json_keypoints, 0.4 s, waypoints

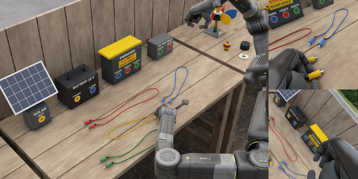R 456 -212 451, 0 0 -100, 100 0 0, 10, tips 18 29 107, 18 65 108, 6 43 74, -10 40 66, -22 39 59. L 506 -96 -4, -22 -38 -90, -77 63 -8, 9, tips 19 -30 105, 17 -65 108, 6 -43 74, -10 -40 66, -22 -39 60. Base. Camera 139 1182 1236, 31 -71 -63, -91 -40 0
{"right": {"points": [456.8, -212.5, 570.5, 441.3, -212.3, 450.6, 471.6, -212.3, 450.5], "thumb": [17.5, 28.9, 106.5], "index": [17.7, 64.9, 107.6], "middle": [5.8, 43.3, 74.0], "ring": [-10.1, 40.2, 66.2], "little": [-21.6, 38.9, 59.2]}, "left": {"points": [531.7, -50.5, 104.3, 494.5, -86.4, -5.0, 517.2, -105.1, -2.6], "thumb": [19.0, -29.7, 105.0], "index": [17.5, -64.8, 107.8], "middle": [6.3, -43.4, 74.1], "ring": [-10.0, -40.0, 66.2], "little": [-21.5, -39.1, 59.8]}, "base": [0.0, 0.0, 0.000]}

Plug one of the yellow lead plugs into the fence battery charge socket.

{"right": {"points": [457.0, -212.7, 570.6, 441.5, -212.4, 450.6, 472.0, -212.4, 450.6], "thumb": [17.5, 28.8, 106.6], "index": [17.5, 65.8, 107.9], "middle": [5.7, 43.4, 74.0], "ring": [-10.1, 40.4, 66.3], "little": [-21.4, 38.9, 59.0]}, "left": {"points": [531.8, -51.2, 99.2, 495.4, -87.6, -10.0, 515.5, -104.1, -8.0], "thumb": [17.1, -33.7, 106.9], "index": [17.5, -59.9, 107.8], "middle": [6.0, -43.3, 73.9], "ring": [-10.1, -39.8, 66.5], "little": [-21.1, -39.7, 59.4]}, "base": [0.1, -0.1, 0.000]}
